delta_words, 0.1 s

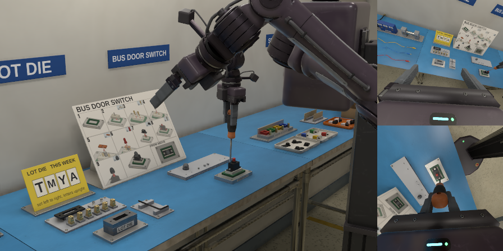R 142 395 1518, -1 100 0, 46 0 -89, 31. L -28 182 941, -55 64 53, 59 -16 79, 110. Base. Camera 1510, 0 26 97, 100 0 0

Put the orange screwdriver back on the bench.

R up 4 near 10 tipnear 1 ccw 9 tipleft 1 close 10 L near 1 tipaway 0 B500500500
